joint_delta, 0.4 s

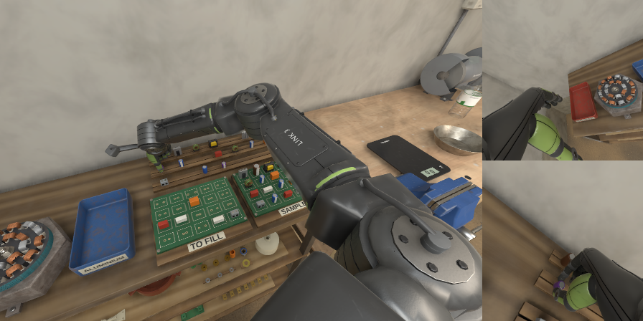R joints 91 25 -115 67 61 -54 78, 663 -190 24, 0 -1 -100, 95 -31 0, 4, tips 15 32 124, 16 59 125, 7 44 74, -10 40 65, -22 39 59. L joints -10 118 27 104 104 -63 29, 462 372 329, 0 0 -100, -100 0 0, 96, tips 15 12 123, 21 -106 124, 4 -106 125, -13 -107 122, -28 -104 102. Torso joints 434. Base. Head -42 43. Camera 86 -53 546, 54 -48 -69, -66 -75 0

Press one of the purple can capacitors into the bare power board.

R548573484651469460565496t501514496i502487496m500500495r500500495l502501496 L501501501499502498499500 T499 B500500500
